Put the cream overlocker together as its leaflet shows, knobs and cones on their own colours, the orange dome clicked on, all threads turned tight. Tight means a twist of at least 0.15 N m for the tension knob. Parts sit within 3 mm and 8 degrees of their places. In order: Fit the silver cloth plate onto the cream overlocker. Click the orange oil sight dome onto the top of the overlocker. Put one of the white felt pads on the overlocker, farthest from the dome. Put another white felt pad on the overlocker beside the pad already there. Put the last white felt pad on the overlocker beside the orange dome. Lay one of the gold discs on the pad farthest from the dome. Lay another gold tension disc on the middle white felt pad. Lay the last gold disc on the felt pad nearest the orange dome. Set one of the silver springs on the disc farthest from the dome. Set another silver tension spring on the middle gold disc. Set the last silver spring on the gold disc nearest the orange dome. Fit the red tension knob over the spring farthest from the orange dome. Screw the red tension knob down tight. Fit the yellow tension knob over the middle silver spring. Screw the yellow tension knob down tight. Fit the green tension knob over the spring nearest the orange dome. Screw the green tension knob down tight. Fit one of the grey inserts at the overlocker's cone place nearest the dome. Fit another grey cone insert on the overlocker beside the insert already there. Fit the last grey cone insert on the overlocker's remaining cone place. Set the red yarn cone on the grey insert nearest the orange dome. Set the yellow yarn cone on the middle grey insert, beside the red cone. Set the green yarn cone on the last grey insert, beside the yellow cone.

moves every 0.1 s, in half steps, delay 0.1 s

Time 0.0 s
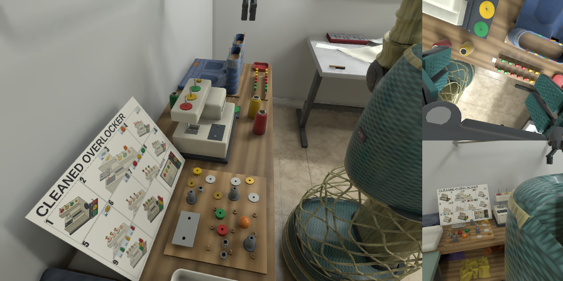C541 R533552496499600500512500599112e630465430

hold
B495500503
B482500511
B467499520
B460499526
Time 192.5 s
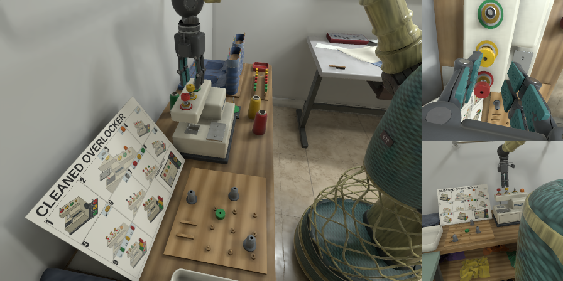C541 R483583419500600500595500468040e595489451

R557496401500466500500e523480474
R554500399500464500500e518484474
R552506397498466499500e511490471
R548516397498466499500e505496469
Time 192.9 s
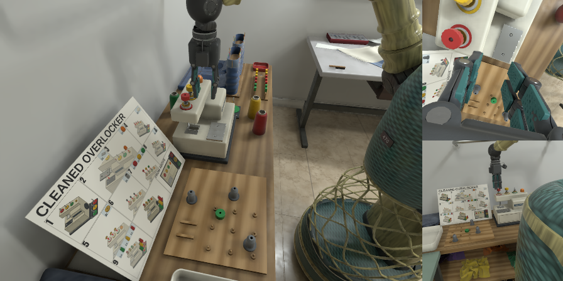C541 R495582398499600500600501493040e599486445

R542526398498466499500e495502465
R534538399500466500500e485512462
R525550402500466500500e473520462
R517562407498466499500
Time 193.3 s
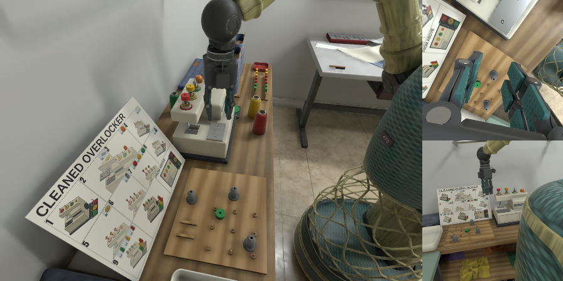C541 R504589376499600501598501518040e597488436

R505572413498466499500
R500580417498464499500
R497582420500464500500e448552459
R496582422500466500500
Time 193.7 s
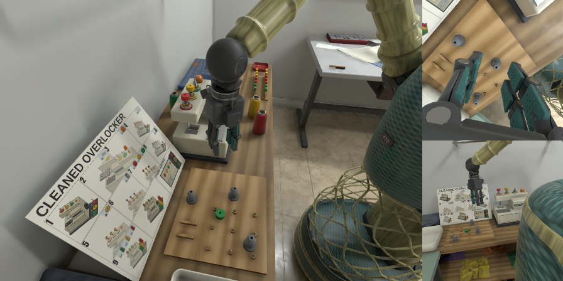C541 R505605358500600500590500543040e587497426

R495582423499468502500
R496580426497472500500
R496576436497480500500e464556458
R498566454499490502500e473546466
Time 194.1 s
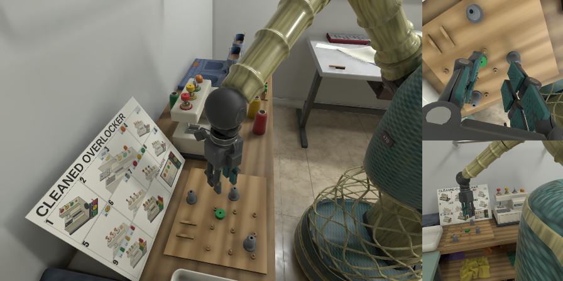C541 R504622341500600500578499562040e578509416

R499552477499496502500
R502534494
hold
hold
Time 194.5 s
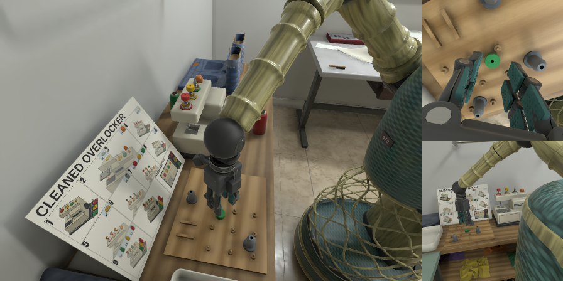C541 R504632337500600500576500565040e575514413

hold
hold
R499520502
R497540500
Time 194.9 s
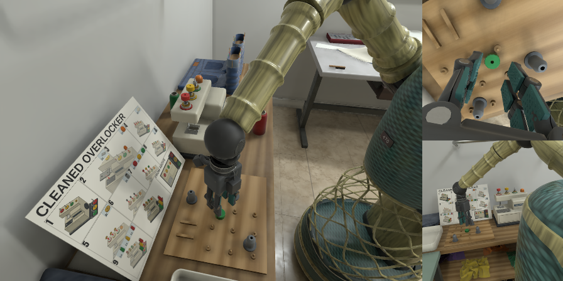C541 R504632337500600500576501565040e575514413

R498550499
R500548500
R502536501e486520495
R500522500
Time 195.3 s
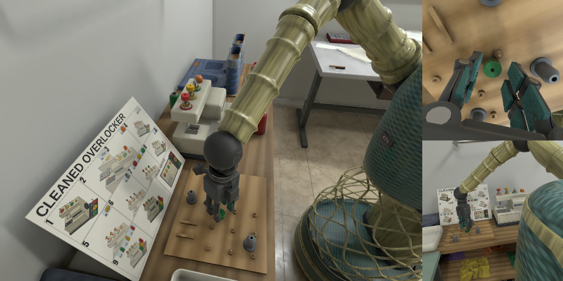C541 R504642337500600500576500565040e572519411

R500510500
hold
R500500500
hold
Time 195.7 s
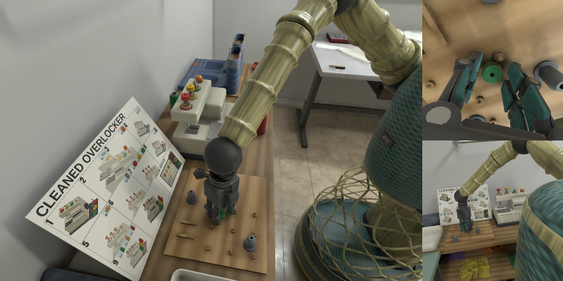C541 R504645337500600500576500565040e571520411

hold
hold
R502498501500500500481
hold
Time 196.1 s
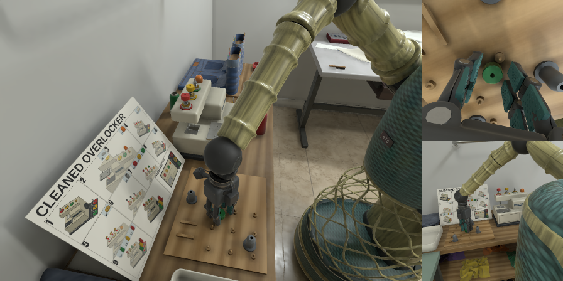C541 R504645337500600500576500565040e571520411

hold
hold
R500490500
R500472500
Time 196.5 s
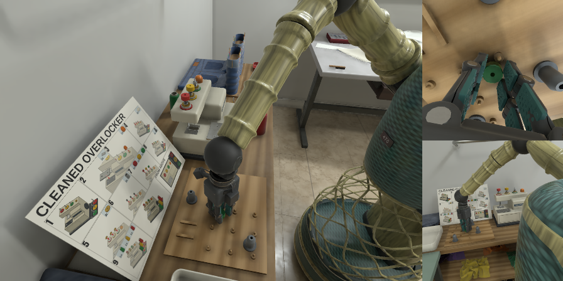C541 R504645337500600500576500565026e572519411

R501452508
R502440526500496500500
R502432543501486498500e515462552
R504428557501474498500e513464572
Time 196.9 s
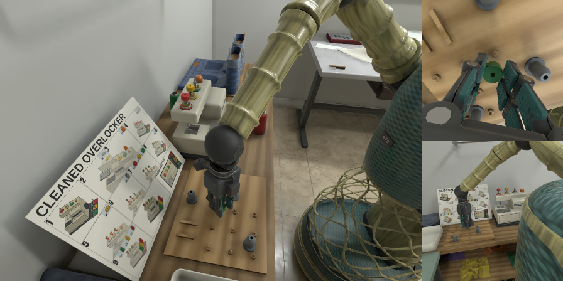C541 R504634341499600500575501566026e575512417

R505428562500466500500
R505432559500462500500
R504434557501462498500
R504438557501462498500e512480574
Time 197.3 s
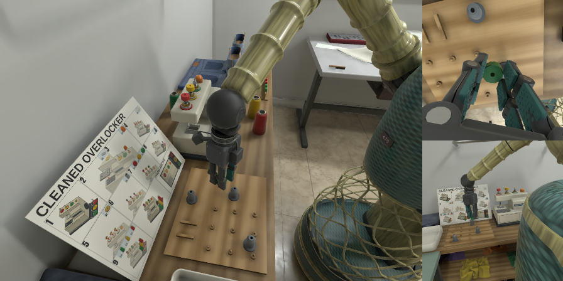C541 R505619354499600500556501583026e579505433

R506436558501462498500e513482575
R505436559500462500500e517482573
R504436557500462500500e518484571
R504438557501462498500e518488569
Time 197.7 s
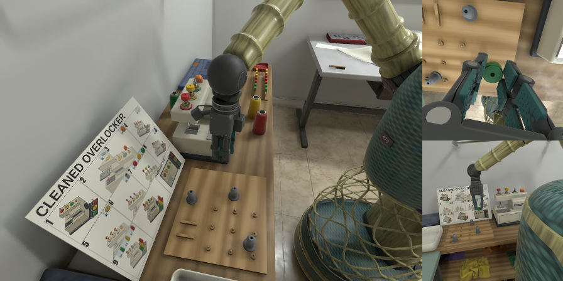C541 R506605366499600500530500595026e582501449

R500440559501462498500e518492569
R498444562500462500500e518496569
R495448567500464500500e515502569
R491454572501464498500
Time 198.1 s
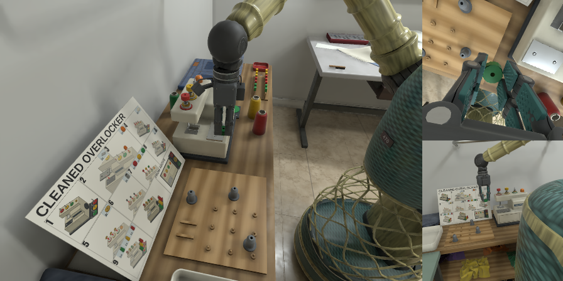C541 R506593379499600500502500600026e586500465

R484462575501462498500
R482468575500462500500
R478474577500462500500e504520564
R474480579500462500500e499526560
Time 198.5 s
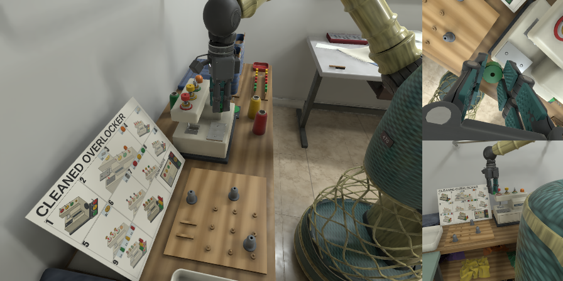C541 R502585396500600500474500597026e588503479

R469486579501462498500e498528555
R468490577500462500500e499528550
R468494577502464501500e498530548
R467498579502464501500
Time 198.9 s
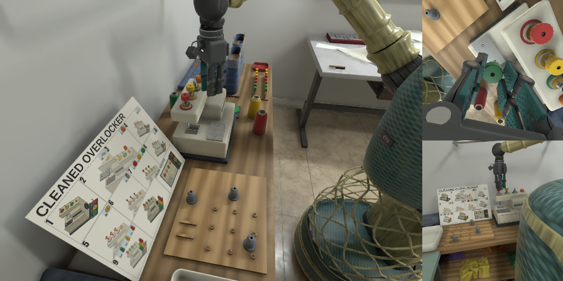C541 R496582413500600499448501585026e587509490

R465500578502462501500
R465500578500462500500
R464500580500466500500e496532537
R461502583500472500500e495534535
